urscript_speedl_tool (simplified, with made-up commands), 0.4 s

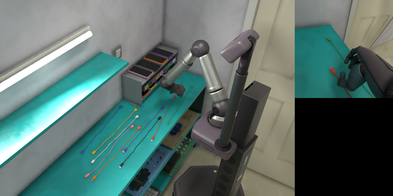R 219 1302 1617, -8 90 43, 98 1 17, 13, tips 17 27 106, 17 67 108, 6 43 74, -10 40 66, -21 39 60. Base. Camera 2165, 1 64 77, 100 -1 0

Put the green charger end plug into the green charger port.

speedl(in_tool([0.068, 0.088, 0.030, -0.15, 0.00, 0.31]), a=5)
rq_move(219)
set_thumb([0.000, 0.000, 0.000])
set_index([0.000, 0.000, 0.000])
set_middle([0.000, 0.000, 0.000])
set_ring([0.000, 0.000, 0.000])
set_little([0.000, 0.000, 0.000])
set_base([0.000, 0.000, 0.000])
